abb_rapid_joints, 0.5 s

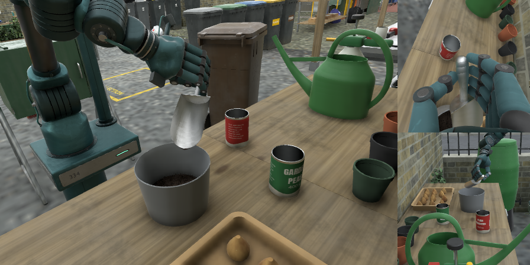R joints 5 16 113 -58 26 12, 500 219 1079, 15 75 -64, 89 18 42, 14, tips 0 -19 144, 35 12 147, 12 14 147, -12 13 147, -35 11 147. Camera 966 -201 1278, -66 57 -48, 68 73 -7
MoveAbsJ [5.0,16.5,113.2,-57.9,26.1,12.2], vmax, fine, tool0;
g_MoveTo 14.3;
Set_thumb [0.0,-18.7,144.0];
Set_index [34.5,12.0,146.7];
Set_middle [11.5,14.3,147.0];
Set_ring [-11.5,13.4,146.9];
Set_little [-34.5,11.4,146.6];

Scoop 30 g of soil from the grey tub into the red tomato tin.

MoveAbsJ [10.8,15.5,120.1,-59.4,9.2,20.5], vmax, fine, tool0;
g_MoveTo 0.0;
Set_thumb [0.0,6.9,131.5];
Set_index [34.5,1.6,142.6];
Set_middle [11.5,-0.7,141.0];
Set_ring [-11.5,2.1,142.9];
Set_little [-34.5,2.1,142.8];
